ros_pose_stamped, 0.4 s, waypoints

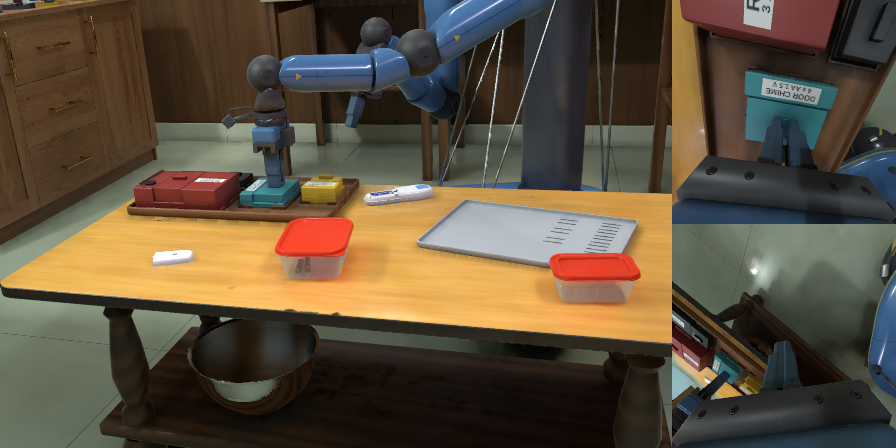R 404 -146 96, 42 9 -91, -91 2 -42, 0. L 691 23 49, 0 0 -100, -72 -70 0, 11. Base. Camera 1267 1385 505, -43 -83 -36, -87 48 -6
right_pose: {position: {x: 0.4042, y: -0.1464, z: 0.0960}, orientation: {x: -0.690, y: 0.690, z: -0.120, w: 0.182}}
right_gripper: {position: 0.0000}
left_pose: {position: {x: 0.6911, y: 0.0232, z: 0.0488}, orientation: {x: -0.922, y: 0.388, z: 0.000, w: 0.000}}
left_gripper: {position: 0.0108}
base: {forward: 0.0000, left: 0.0000, turn_left: 0.000}

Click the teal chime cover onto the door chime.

right_pose: {position: {x: 0.4060, y: -0.1463, z: 0.0948}, orientation: {x: -0.690, y: 0.691, z: -0.118, w: 0.180}}
left_pose: {position: {x: 0.6902, y: 0.0235, z: 0.0435}, orientation: {x: -0.922, y: 0.388, z: 0.000, w: -0.002}}
left_gripper: {position: 0.0000}
